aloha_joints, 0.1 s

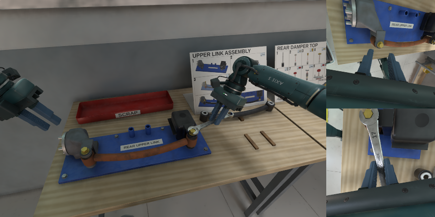R joints 72 51 -72 72 -77 91 -88, 511 -297 122, -15 39 -91, 95 31 -3, 17. L joints 68 52 -51 95 -82 94 35, 487 223 229, 2 -44 -90, -9 -89 44, 32. Torso joints 398. Base. Head -11 39. Camera 114 -17 537, 76 -15 -63, -20 -98 0
[1.179, 0.906, -0.882, 1.655, -1.438, 1.647, 0.616, 0.29, 1.259, 0.886, -1.255, 1.251, -1.351, 1.593, -1.539, 0.15, 0.398, 0.000, 0.000, 0.000, -0.200, 0.679]

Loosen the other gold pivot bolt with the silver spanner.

[1.177, 0.862, -0.886, 1.590, -1.399, 1.702, 0.351, 0.29, 1.287, 0.803, -1.265, 1.144, -1.365, 1.648, -1.683, 0.00, 0.398, 0.000, 0.000, 0.000, -0.199, 0.680]
